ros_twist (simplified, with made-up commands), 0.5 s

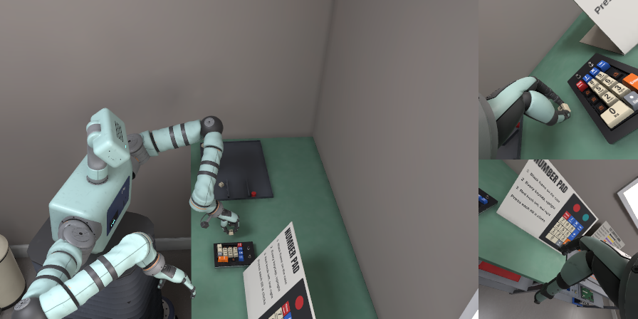R 420 -283 224, 0 0 -100, 100 0 0, 81, tips 13 -10 103, 18 89 104, 3 90 105. L 495 116 54, 5 3 -100, -94 -34 -6, 5, tips 13 -26 104, 13 -50 105, 5 -37 53. Camera 723 -985 1331, -14 76 -63, 98 21 3

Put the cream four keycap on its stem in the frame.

right_twist: {linear: {x: 0.000, y: -0.001, z: 0.000}, angular: {x: 0.00, y: 0.00, z: 0.00}}
right_gripper: {position: 0.081}
right_thumb: {thumb_x: 0.000, thumb_y: 0.000, thumb_z: 0.000}
right_index: {index_x: 0.000, index_y: 0.000, index_z: 0.000}
right_middle: {middle_x: 0.000, middle_y: 0.000, middle_z: 0.000}
left_twist: {linear: {x: 0.013, y: -0.098, z: -0.005}, angular: {x: 0.00, y: 0.00, z: -0.09}}
left_gripper: {position: 0.000}
left_thumb: {thumb_x: 0.000, thumb_y: 0.000, thumb_z: 0.000}
left_index: {index_x: 0.000, index_y: 0.000, index_z: 0.000}
left_middle: {middle_x: 0.000, middle_y: 0.000, middle_z: 0.000}
